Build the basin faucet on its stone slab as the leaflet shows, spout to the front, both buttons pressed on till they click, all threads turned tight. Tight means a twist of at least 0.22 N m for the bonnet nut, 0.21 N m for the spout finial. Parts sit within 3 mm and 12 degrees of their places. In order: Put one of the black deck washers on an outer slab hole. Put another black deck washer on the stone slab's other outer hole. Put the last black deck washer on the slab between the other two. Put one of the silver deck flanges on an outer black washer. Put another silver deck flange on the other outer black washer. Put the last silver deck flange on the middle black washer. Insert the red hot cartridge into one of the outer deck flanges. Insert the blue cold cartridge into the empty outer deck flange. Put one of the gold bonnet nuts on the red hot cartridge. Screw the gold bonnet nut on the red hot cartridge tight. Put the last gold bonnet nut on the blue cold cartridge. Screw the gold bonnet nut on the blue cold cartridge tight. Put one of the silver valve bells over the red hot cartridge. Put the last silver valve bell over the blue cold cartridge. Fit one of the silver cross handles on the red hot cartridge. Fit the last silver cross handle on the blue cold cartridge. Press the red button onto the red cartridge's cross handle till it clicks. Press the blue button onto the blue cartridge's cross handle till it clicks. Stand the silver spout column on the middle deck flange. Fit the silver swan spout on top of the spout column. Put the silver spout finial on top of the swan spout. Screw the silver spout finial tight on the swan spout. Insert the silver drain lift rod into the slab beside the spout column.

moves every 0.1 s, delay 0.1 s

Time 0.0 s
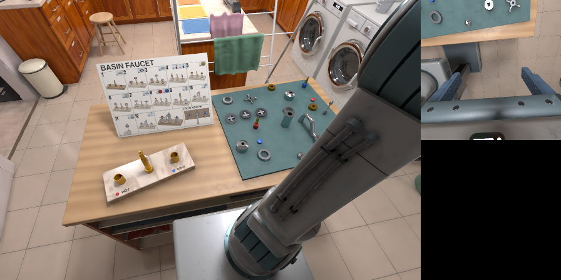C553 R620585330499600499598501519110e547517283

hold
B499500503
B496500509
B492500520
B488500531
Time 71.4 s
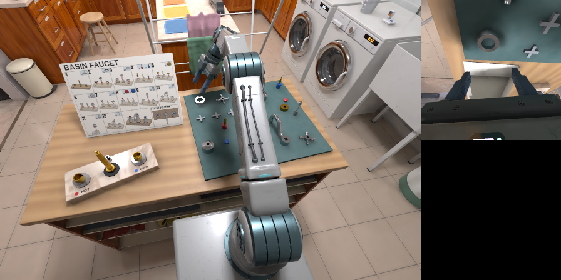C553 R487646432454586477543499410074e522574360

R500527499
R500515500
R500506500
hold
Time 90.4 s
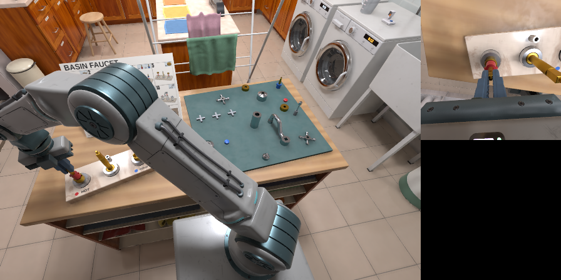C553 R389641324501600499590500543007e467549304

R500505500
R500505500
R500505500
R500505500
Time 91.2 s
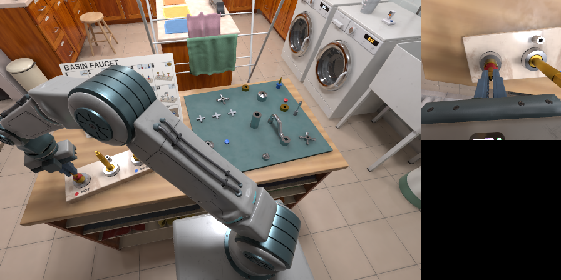C553 R389645324500600499590500543007e466550305

hold
hold
R500500500500500500514
hold
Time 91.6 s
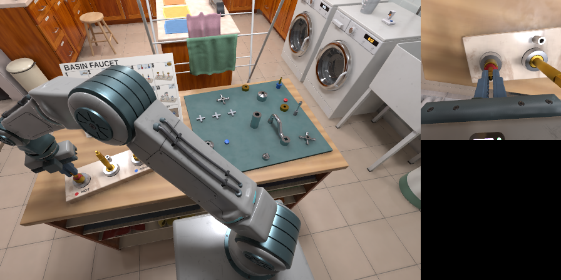C553 R389646324500600499590500543021e466550305

hold
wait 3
R501486500
R501472500
R503458503
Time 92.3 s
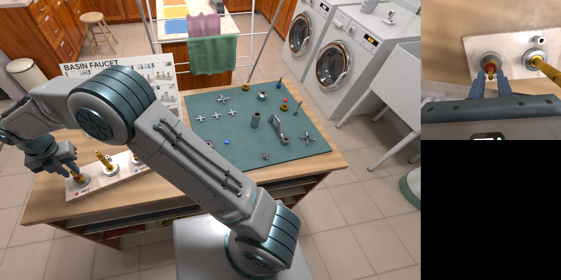C553 R389644324500600499590500543021e467549305

R507454509500501500500
R517462523501502500500
R528477535502502501513
R533491543503502501500
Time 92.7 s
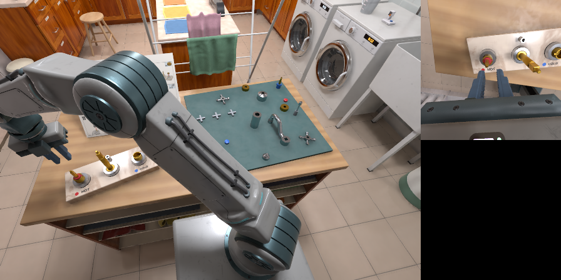C553 R392627328500600500591500542021e473543304

R534499545503502501500
R535503546503503501500
R536504546503503501500
R536503546503502501500
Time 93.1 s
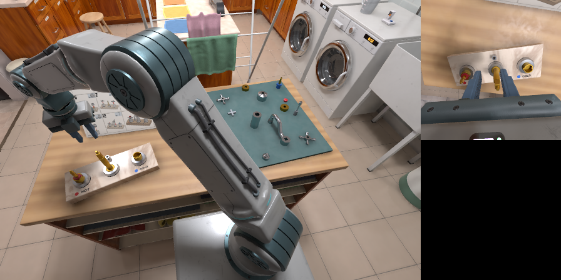C553 R406625347498600504592500539034e483538309

R535503545503502501500
R537504544503503501500
R539504543503503501500
R541503541503503501500
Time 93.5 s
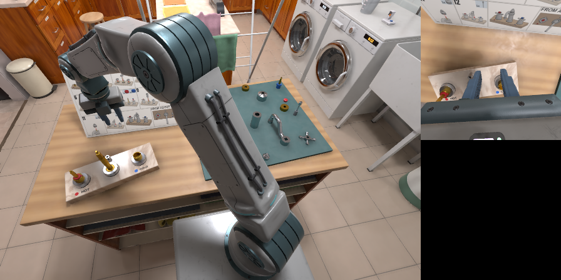C553 R422627366496600508594501535034e490536314

R542503539503503501500
R544503537504502500500
R545503536504502500500
R546503533503503501500
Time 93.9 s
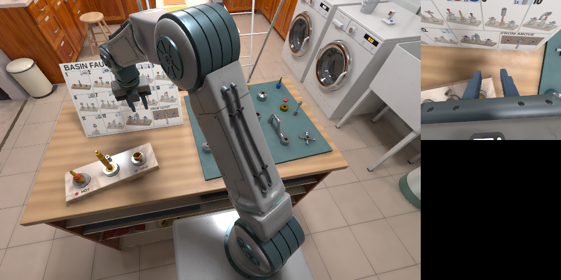C553 R439628383495599513595500532034e498534318

R548503531503503501500
R550503529504503501500
R551503528504503501500
R551503526503503501500
